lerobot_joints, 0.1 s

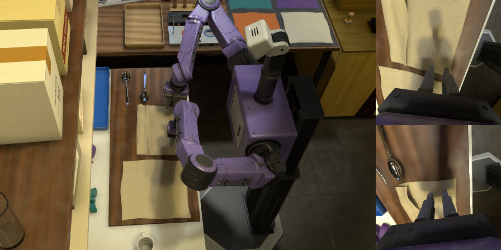R joints 135 63 49 144 -63 -87 13, 356 -196 48, 18 0 -98, -98 4 -18, 23. L joints 119 19 70 123 76 82 -17, 353 -2 43, 15 0 -99, -99 4 -15, 23. Torso joints 742. Base. Camera 494 979 1540, -11 -58 -81, -99 10 6
{"right_j1.pos": 135.1, "right_j2.pos": 63.5, "right_j3.pos": 49.0, "right_j4.pos": 143.8, "right_j5.pos": -63.5, "right_j6.pos": -86.6, "right_j7.pos": 12.6, "right_grip.pos": 24, "left_j1.pos": 118.6, "left_j2.pos": 19.0, "left_j3.pos": 70.3, "left_j4.pos": 122.7, "left_j5.pos": 76.0, "left_j6.pos": 82.0, "left_j7.pos": -16.8, "left_grip.pos": 24, "t1.pos": 742.1, "forward.pos": 0.0, "left.pos": 0.0, "turn_left.pos": 0.0}

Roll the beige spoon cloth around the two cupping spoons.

{"right_j1.pos": 134.5, "right_j2.pos": 62.5, "right_j3.pos": 49.0, "right_j4.pos": 142.6, "right_j5.pos": -60.9, "right_j6.pos": -86.8, "right_j7.pos": 11.5, "right_grip.pos": 24, "left_j1.pos": 117.7, "left_j2.pos": 18.7, "left_j3.pos": 70.4, "left_j4.pos": 121.7, "left_j5.pos": 77.5, "left_j6.pos": 82.3, "left_j7.pos": -18.2, "left_grip.pos": 24, "t1.pos": 742.0, "forward.pos": 0.1, "left.pos": 0.0, "turn_left.pos": 0.0}
